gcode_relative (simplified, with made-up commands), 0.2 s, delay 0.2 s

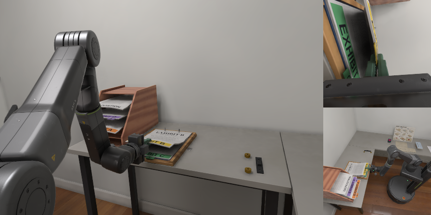R 627 296 855, 95 29 -10, 10 3 99, 4. Base. Camera 36 -339 1209, 72 66 -23, 66 -75 -6

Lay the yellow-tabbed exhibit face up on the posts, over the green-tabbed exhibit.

G91 G1 X-1.9 Y-0.7 Z-11.0 A-0.8 B1.5 C0.0 S0.0
